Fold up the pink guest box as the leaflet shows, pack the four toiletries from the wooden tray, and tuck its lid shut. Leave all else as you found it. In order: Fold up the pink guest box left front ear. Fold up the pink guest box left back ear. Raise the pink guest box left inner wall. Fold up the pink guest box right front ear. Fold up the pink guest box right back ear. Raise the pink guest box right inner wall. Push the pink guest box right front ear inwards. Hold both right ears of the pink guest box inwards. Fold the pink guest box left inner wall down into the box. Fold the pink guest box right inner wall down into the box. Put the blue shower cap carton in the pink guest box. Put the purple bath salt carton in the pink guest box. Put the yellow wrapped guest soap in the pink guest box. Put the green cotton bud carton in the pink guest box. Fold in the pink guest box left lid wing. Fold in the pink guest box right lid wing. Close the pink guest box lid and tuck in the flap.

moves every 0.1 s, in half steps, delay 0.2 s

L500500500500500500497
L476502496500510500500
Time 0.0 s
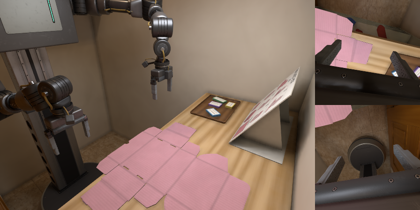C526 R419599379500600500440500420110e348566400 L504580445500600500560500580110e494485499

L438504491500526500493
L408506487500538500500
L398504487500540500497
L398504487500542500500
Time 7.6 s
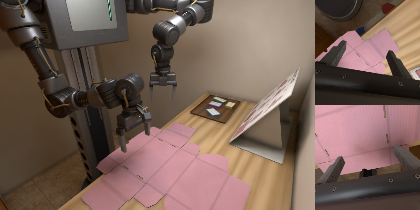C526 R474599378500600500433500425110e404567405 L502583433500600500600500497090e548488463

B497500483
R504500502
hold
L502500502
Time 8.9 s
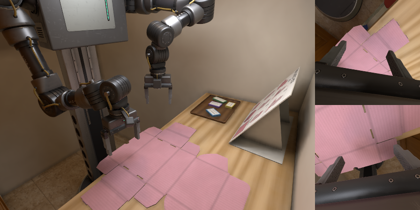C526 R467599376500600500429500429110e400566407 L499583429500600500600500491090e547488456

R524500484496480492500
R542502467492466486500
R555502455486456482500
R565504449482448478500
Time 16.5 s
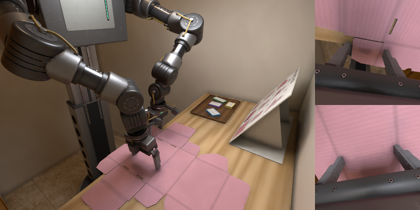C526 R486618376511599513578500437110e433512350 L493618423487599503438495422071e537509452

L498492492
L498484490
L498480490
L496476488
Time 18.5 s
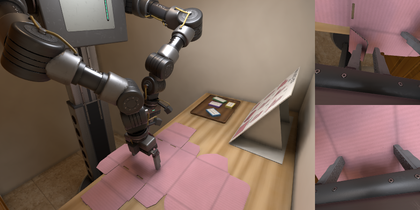C526 R486618376511599513578500437110e433512349 L482609408475597497439482423026e534506447

L494528484
L498524490498500504500
L502514496
L512482512502500496500
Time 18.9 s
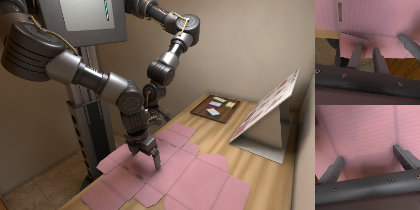C526 R486618376511599513578500437110e433512350 L479614405471595495440477424026e531511447

L526450526504500490504
L540438533504498488500
L552444535504498486513
L566458529502498484500
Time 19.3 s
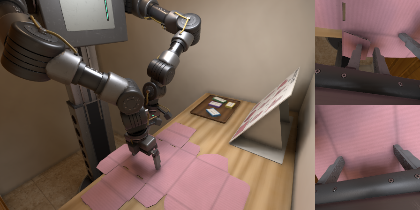C526 R486618376511599513578500437110e433512350 L482608409474597496439480423026e536505449

L578472519500498480510e528450516
L590488501498498480500
L596500481496498480509
L598512463494498482500
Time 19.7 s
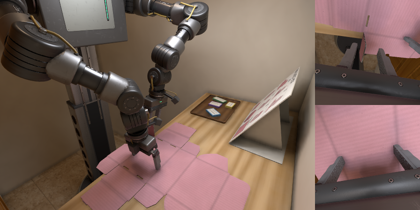C526 R486618376511599513578500437110e433512350 L495600415486599495438488422049e542495452

L593518453494498484509
L591524447494500486500
L587526443494500488503
L585532443494498490500
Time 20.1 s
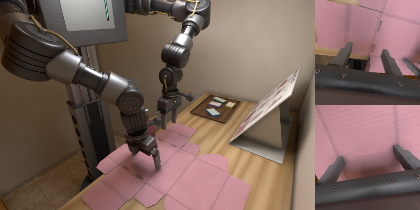C526 R486618376511599513578500437110e433512350 L514602407498600491438492422067e543495453

L577532445496498492500e482532490
L552524465498500494500
L522512484
hold
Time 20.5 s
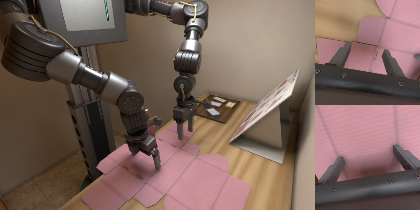C526 R486618376511599513578500437110e433512350 L530608397505599487438493422070e540500450

hold
hold
hold
hold
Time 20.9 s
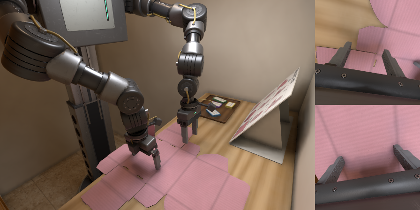C526 R486618376511599513578500437110e433512350 L531608396506599487438493422070e539500450

L506506496
hold
L504506496
hold
L504504496
hold
L502508496
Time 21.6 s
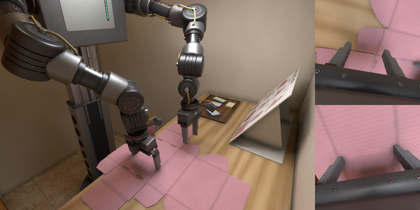C526 R486618376511599513578500437110e433512350 L531609396506599487438493422070e539500450

L498530496
L496554494
L496552494
L498534492
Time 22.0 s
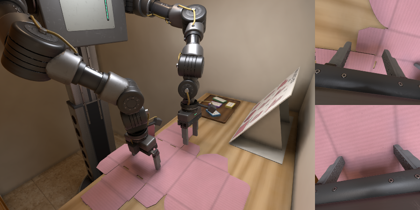C526 R486618376511599513578500437110e433512350 L531612396506599487438494422070e537504449

L500518490
L496512488
L496508488
L494506486498500502500
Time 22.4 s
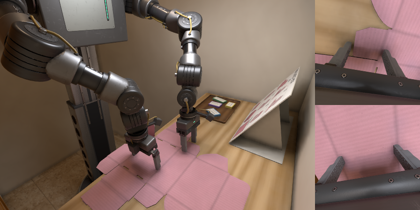C526 R486618376511599513578500437110e433512350 L530618395506599487438494422070e534508448

hold
L498502492
L498498492
L498492492
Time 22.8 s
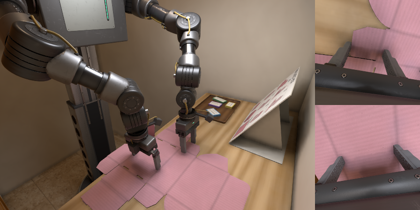C526 R486618376511599513578500437110e433512350 L529618394506599488438494422071e533508447

L498486492
L498482490
L496480488
L494476486
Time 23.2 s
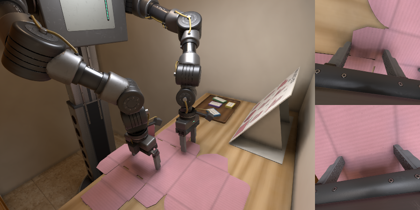C526 R486618376511599513578500437110e433512350 L529616394506599487438494422071e535506448

L490474482
L488476480500500502497
L486478476
L484480474498500502486
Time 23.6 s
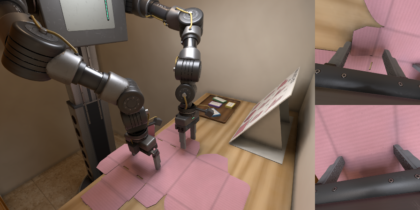C526 R486618376511599513578500437110e433512350 L528611392506599487438494422071e535503447

L482482470496500504500
L478490464492500506485
L476498464488500510500
L471510458482502514485
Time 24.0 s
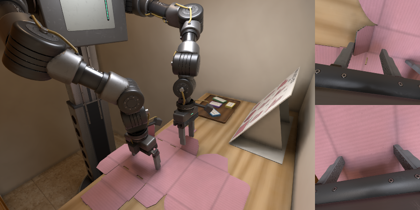C526 R486618376510599513578500437110e433512350 L526605390506599488438495422052e535499445

R498526500 L476522464480502516500
R498526502 L484530472480500516495
R498526500 L490538480482500516500
L490540478484500514500
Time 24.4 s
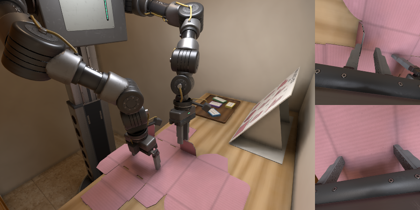C526 R486618376511598514578500437110e433512350 L520603382498597478438481423024e536501447

L486530472482500514500
L484530476484500512500
L488532482488500510500
L494530486492500506500
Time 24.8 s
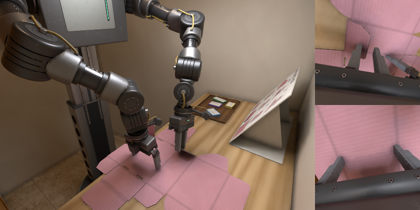C526 R486618376511599513578500437110e433512350 L517610379489594467441467426026e536509451

L498526490
L502514496
L512482510506500496500
L526450528514500490504e528442500
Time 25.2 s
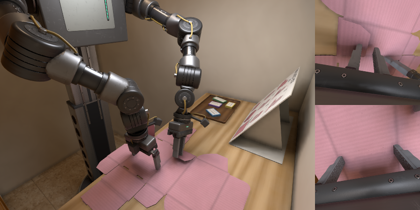C526 R486618376511599513578500437110e433512350 L516614377486592463442462428026e534513451

L537434544520500486500e534422500
L539440559524500486520
L535454576528500490500
L531468588530502492523
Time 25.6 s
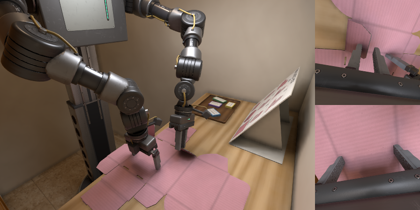C526 R486618376511599513578500437110e433512350 L520605383493595471440472425035e540501452

L523488600526502496500
L517506606520502500526
L513520610516500502500
L511532604512500502517
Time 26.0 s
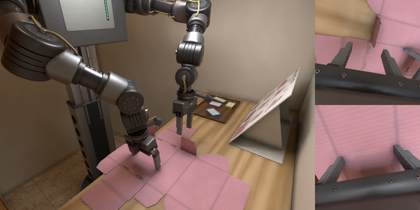C526 R486618376511598513578500437110e433512350 L525599402498599488438489422072e546494458

L505546596508500502500e523518552
L501552582506500502500
L501536552
L502516518
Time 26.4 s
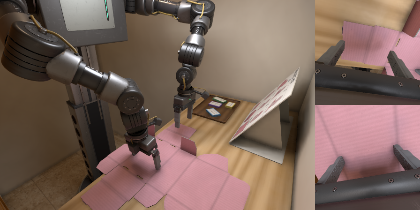C526 R486618376511599513578500437110e433512350 L527606423497600494438494422096e551497469

L502504498
hold
hold
hold
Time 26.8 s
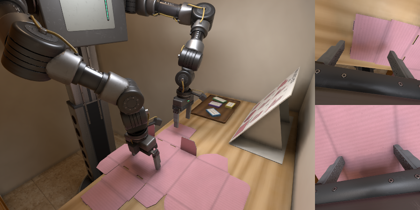C526 R486618376511599513578500437110e433512350 L526609427497600495438494422096e552499470

L502532494
L500556492502502500500
L498556492
L498534492
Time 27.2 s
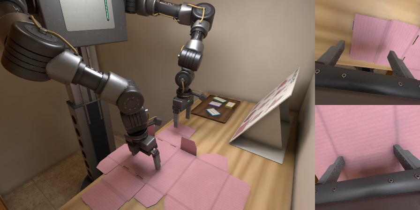C526 R486618376511599513578500437110e433512350 L526612427497600496438494422096e550503469

L498520492
L496512490
L496506488
L496504488
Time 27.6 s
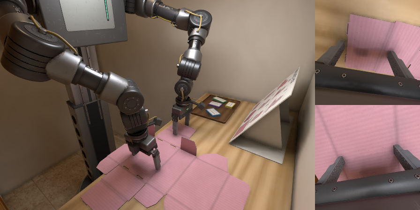C526 R486618376511599513578500437110e433512350 L525618426497600496438495422097e548506467

L498502490
L500498492
L500492492
L500486492
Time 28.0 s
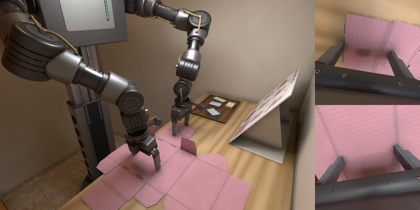C526 R486618376511599513578500437110e433512350 L525618425498600497438496422097e547506466

L498482492
L498478490
L494472486
L492468482
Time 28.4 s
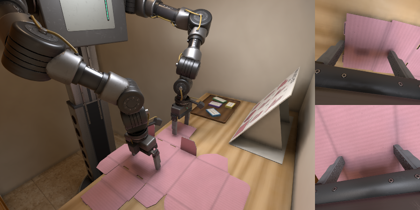C526 R486618376511599513578500437110e433512350 L525615425497600497438496422097e548504466

L488464476498500502500
L484466472
L482468470
L480474468
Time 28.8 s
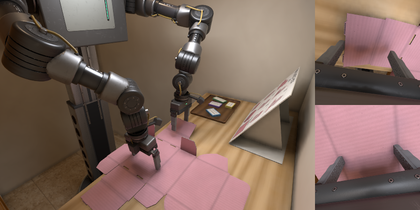C526 R486618376511599513578500437110e433512350 L523609423498600497438496422098e549499465

L480482466
L478488466496500504490
L478496464492500506500e496494490
L478506464488500510482e500504502
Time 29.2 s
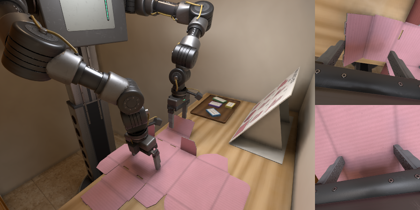C526 R486618376511599513578500437110e433512350 L520603419498600497438497422098e548496461

L476514462484500514500
L478530464484502514492
L486546474484502514500
L498536488
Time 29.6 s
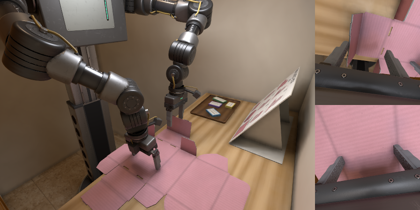C526 R486618376511599513578500437110e433512350 L515601414494600492438490422074e547497460

L502534500
L504532502496500502496
L504512500
L504484494
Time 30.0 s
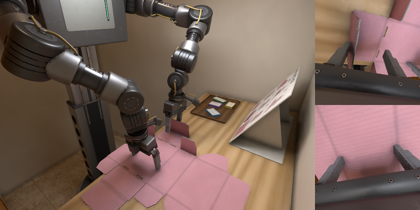C526 R486618376511599513578500437110e433512350 L514609413490599487438483423070e547503463

L498464486498500502500
L492456480496500504500
L486454474494500506500
L482454470492500508494
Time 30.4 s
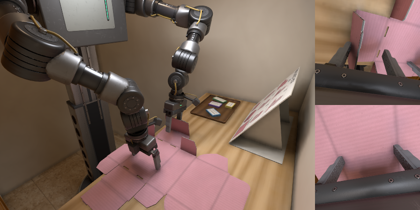C526 R486618376511599513578500437110e433512350 L514605412489598486438482423070e548500464

L480458464488500510500
L475466460486500512494
L471472456484500512500
L469480452482500514500e500502502
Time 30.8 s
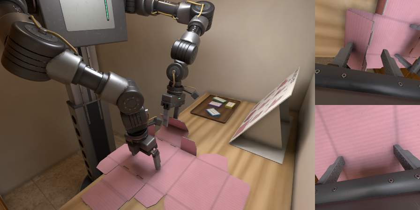C526 R486618376511599513578500437110e433512350 L509595405483596478440472425061e550496465

L465488446480500516500e498514504
L467496450482500514495e496522504
L492500484496500504500e498506498
L520498520510500494492
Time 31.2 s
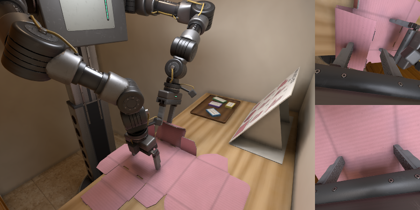C526 R486618376511599513578500437110e433512350 L502591396474591467443457429055e549499465

L534502538518500488500
L534508536518500486492
L530510532520500486500
L530510532520500486490
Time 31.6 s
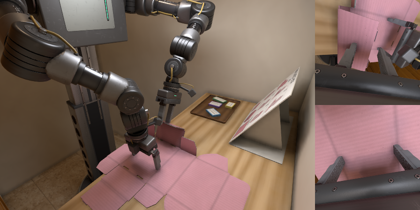C526 R486618376511599513578500437110e433512350 L505591401479594473441466427041e550495464

L530512532520500486500
L530514530518500486490
L528514530518500488500
L528514530518500488490
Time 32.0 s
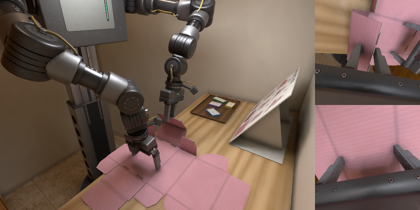C526 R486618376511599513578500437110e433512350 L511593408489598485439481423023e549492460

L530516532518500488488
L528518528516500488500
L518514516
L508508504504500498500
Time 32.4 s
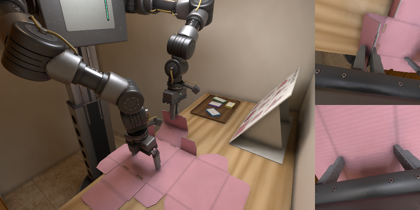C526 R486618376511599513578500437110e433512350 L517595415498600497438497422008e547491457

hold
L502502496500500500495
hold
hold
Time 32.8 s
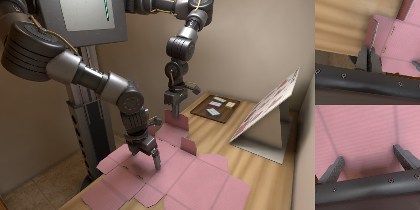C526 R486618376511599513578500437110e433512350 L518596417500600501438501422004e547491457

R498516502
R498504502e500496498
R498490502
R498478502
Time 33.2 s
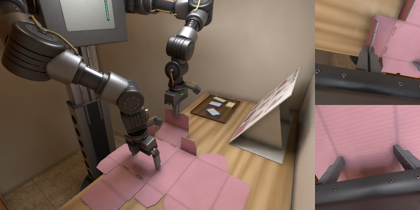C526 R486618376511599513578500437110e433511349 L518596417501600501438502422002e546491457

R500478498
hold
hold
hold
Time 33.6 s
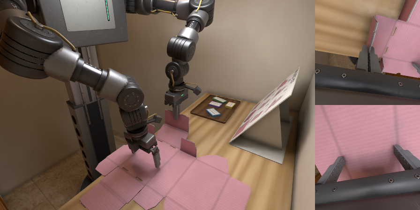C526 R485615376511598514578500437110e433509348 L518596416500600500438500422002e547491457

hold
hold
hold
L498500502
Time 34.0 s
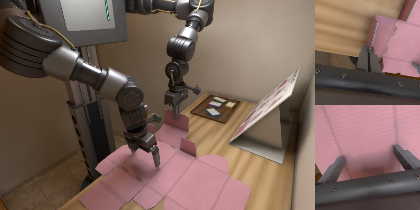C526 R486615376511598514578500437110e433509348 L518596416500600500438500422002e547491457

hold
L498500502
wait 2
R496482502500490500500 L522502516500502500500
R492466504500478498494 L546502531500504500500
